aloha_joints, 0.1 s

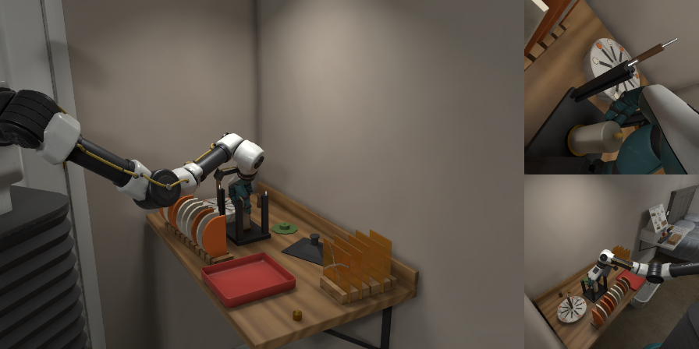R joints 42 25 63 48 -80 -68, 602 -387 99, 15 -14 -98, 60 80 -2, 52, tips 15 13 125, 24 80 125, 7 80 125, -10 40 66, -22 39 60. Torso joints 387. Base. Camera -708 -1027 666, 87 38 -30, 40 -92 -1
[0.728, 0.442, 1.094, 0.829, -1.399, -1.183, 0.55, 0.015, 0.013, 0.125, 0.024, 0.080, 0.125, 0.007, 0.080, 0.125, -0.010, 0.040, 0.066, -0.022, 0.039, 0.060, 0.387, 0.000, 0.000, 0.000]

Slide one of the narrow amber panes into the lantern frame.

[0.736, 0.457, 1.153, 0.834, -1.451, -1.140, 0.55, 0.015, 0.013, 0.125, 0.024, 0.080, 0.125, 0.007, 0.080, 0.125, -0.010, 0.040, 0.067, -0.021, 0.039, 0.060, 0.387, 0.000, 0.000, 0.000]
